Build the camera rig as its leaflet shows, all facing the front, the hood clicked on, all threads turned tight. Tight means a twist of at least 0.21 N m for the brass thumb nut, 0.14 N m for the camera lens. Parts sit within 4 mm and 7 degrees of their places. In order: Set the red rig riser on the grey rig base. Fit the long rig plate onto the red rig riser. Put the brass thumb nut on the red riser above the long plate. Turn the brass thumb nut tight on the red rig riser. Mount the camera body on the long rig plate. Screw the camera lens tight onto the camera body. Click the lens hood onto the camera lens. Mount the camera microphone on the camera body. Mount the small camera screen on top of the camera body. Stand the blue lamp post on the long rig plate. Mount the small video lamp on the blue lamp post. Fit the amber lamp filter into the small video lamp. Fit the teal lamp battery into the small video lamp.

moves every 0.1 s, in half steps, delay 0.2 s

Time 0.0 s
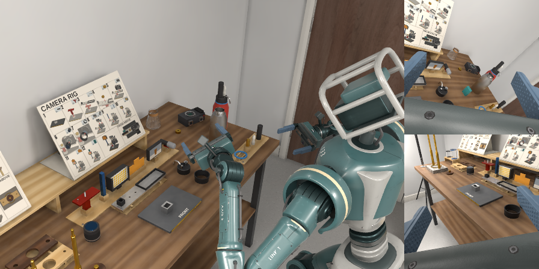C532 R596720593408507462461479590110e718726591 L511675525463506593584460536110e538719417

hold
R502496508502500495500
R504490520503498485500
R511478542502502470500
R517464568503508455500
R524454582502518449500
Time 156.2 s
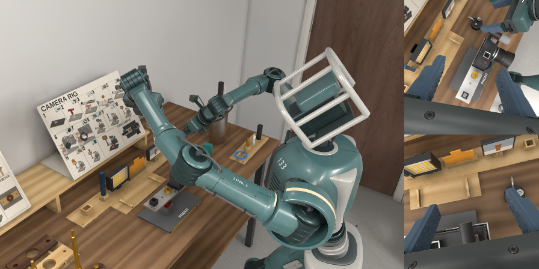C532 R493720595443577528551508585089e582672628 L471670547516580558596502472066e505655459

R438560584508500507500
R444564581511500508500
R450562571513502507500
R456556561511502508500
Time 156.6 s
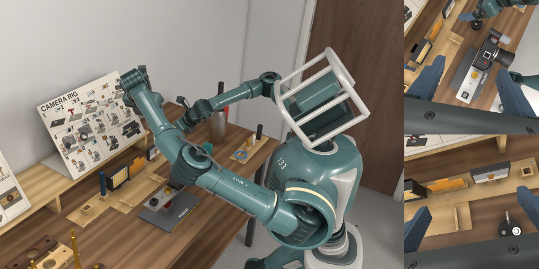C532 R479731614440573532552505585110e579677627 L471670547515580558596502472066e505655459

R467540543508502507500
R480526527
R490512510503500501500
hold
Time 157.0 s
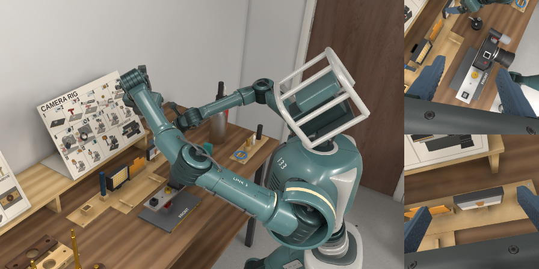C532 R470742628437568539553500585110e574684626 L471670547515580558596502472066e505655459

hold
hold
hold
R499506503501500502500
R496514505
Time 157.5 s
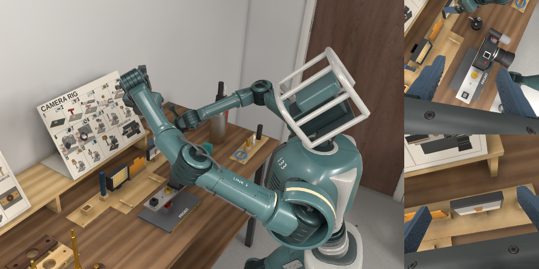C532 R469744629437567539553500585110e573685625 L471670547515580558596502472066e505655459

R490530507499502503500e487508493
R484542509
R483550511
R482552512
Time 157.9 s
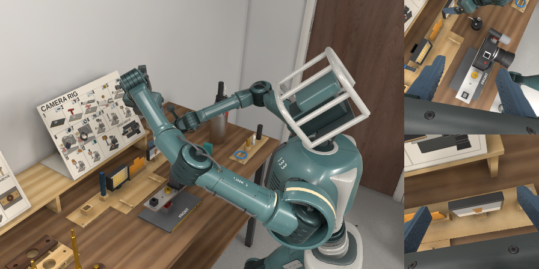C532 R468747630437566540553500585110e571686624 L471670547516580558596502472066e505655459

R484546509
R488536507
R491522505
R495512503
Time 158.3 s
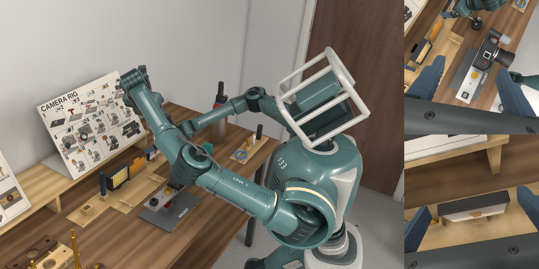C532 R464757632437566540554500584110e567691622 L471670547515580558596502472066e505655459

hold
hold
R500500500501500502464
hold
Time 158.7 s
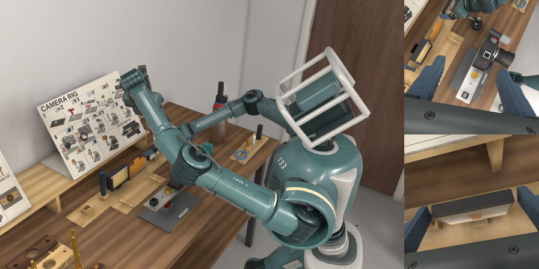C532 R463761633436566540554500584110e565694620 L471670547515580558596502472066e505655459

R500500500500500500500
hold
hold
hold
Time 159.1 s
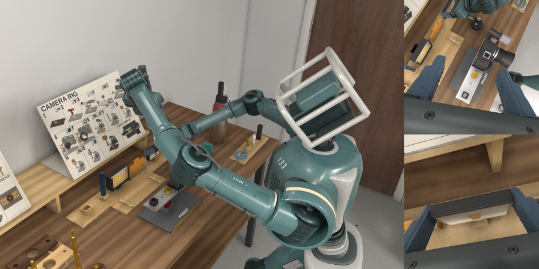C532 R463761633436565540554500584092e565694621 L471670547515580558596502472066e505655459

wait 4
R499498498
hold
hold
R499492498
R499486498
R499476498
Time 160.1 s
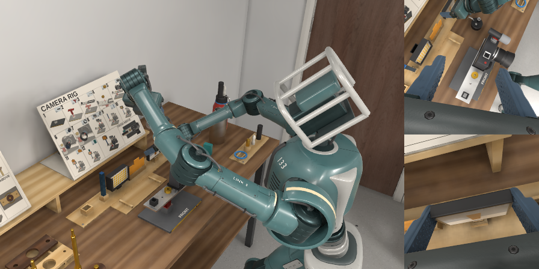C532 R463761633436566541554500584091e565694620 L471670547516580558596502472066e505655459

R500466496
R502450487e509472509
R507438476497500504500e513466511 Le502496499
R517430459498504505500e518468513
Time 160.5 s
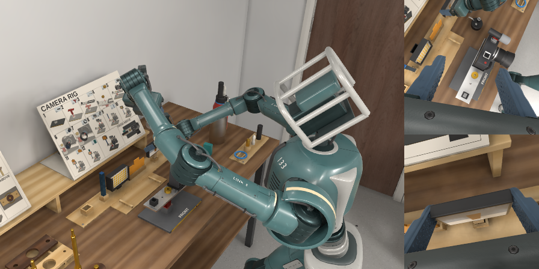C532 R463756633436566541554500584091e566691621 L471670547516580558596502472066e505655459

R522422440499504507500e516468509
R526422422499504510500e513470507
R527422415498504513500
R529424411498504513500
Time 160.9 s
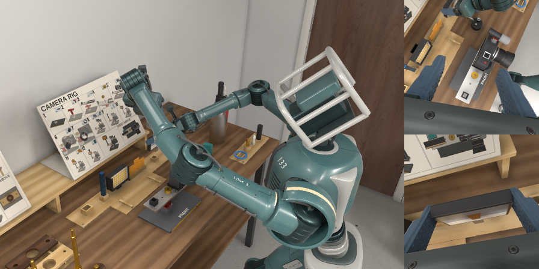C532 R466739622434563541555504583091e570684623 L471671547516580558596502472066e505654459

R532428408500504513500
R533434402502502512500e484472488
R535440401501502511500
R539448397499500510500
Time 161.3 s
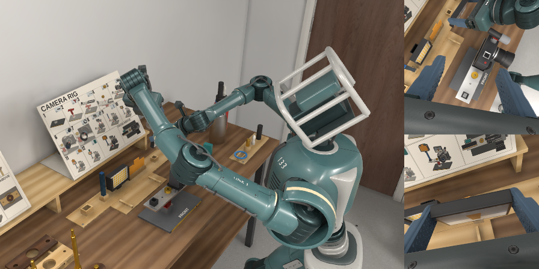C532 R472725604430558542556509582091e570679624 L471670547516580558596502472066e505654459

R544456396498498508500
R553468401496496502500
R562480409496494493500e471474472
R572498427498494483500e479474477
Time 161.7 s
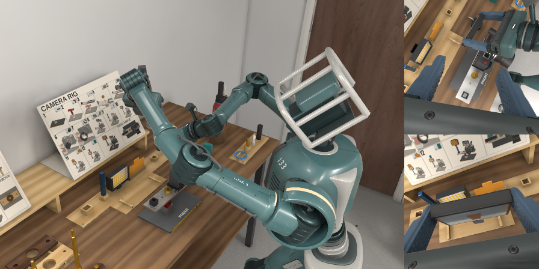C532 R481713580425552541555514582091e564675619 L471670547516580558596502472066e505654459

R572512447498494476500
R559518470499496478500
R539514488501498481500
R519508494
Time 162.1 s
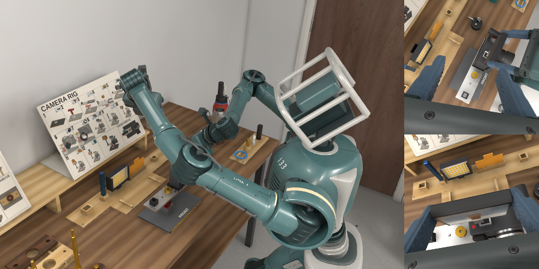C532 R496713565431562537553509585091e560670615 L471670547516580558596502472066e505654459

hold
R500502500
hold
hold
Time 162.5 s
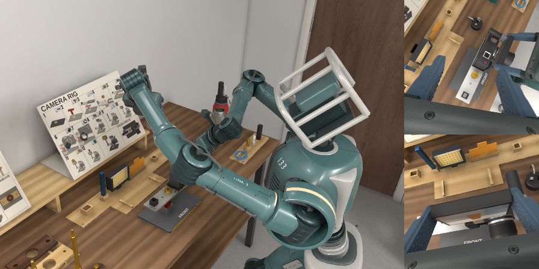C532 R500714564435566537553505585091e559670614 L471670547516580558596502472066e505654459

hold
R493500504
R486502508
R477504512
R473506513501500502500
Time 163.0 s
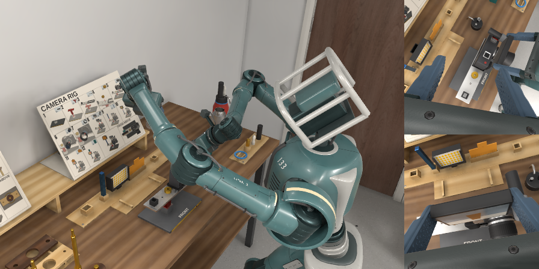C532 R499714565435566537553505585091e560670614 L471670547515580558596502472066e505654459

R480508509
R489508506
R496510502
R498514501
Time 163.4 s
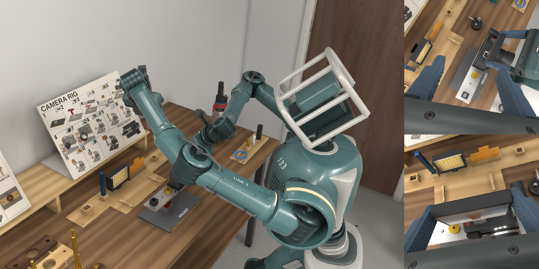C532 R495716567434566537553505585091e560672615 L471670547515580558596502472066e505654459

R499518498
R501518497
R501516497
R499508498498500501500
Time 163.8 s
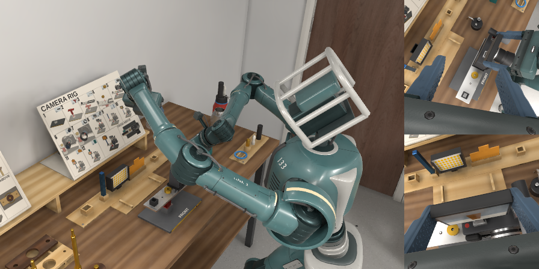C532 R493719568434565537553505585091e559673615 L471670547515580558596502472066e505654459

hold
hold
hold
R502500499500500500513
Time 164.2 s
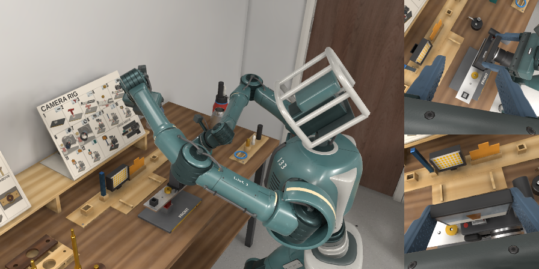C532 R493721567434565537553505585091e559675615 L471670547515580558596502472066e505654459

hold
hold
hold
R502498499
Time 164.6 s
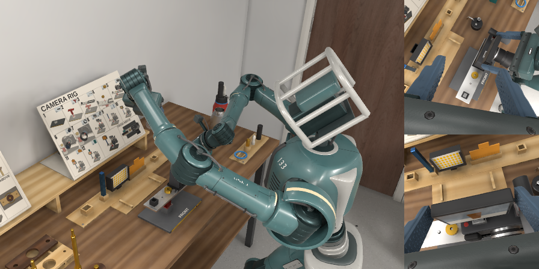C532 R494721567434565537553505585104e559674615 L471670547515580558596502472066e505654459

R507494496e502486499
R519482492e504480498
R530466488499500498500
R530456500497502495460
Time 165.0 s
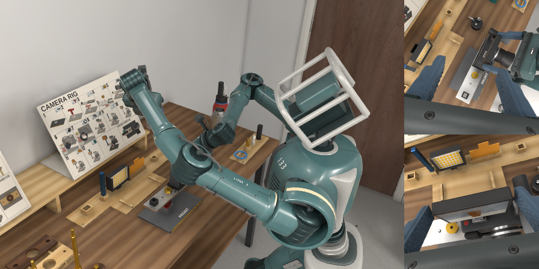C532 R494720567434565537553506585104e559673615 L471670547516580558596502472066e505655459

R518454524494506489460
R498466558491510484460
R478488589490514478460
R464514606491516475460
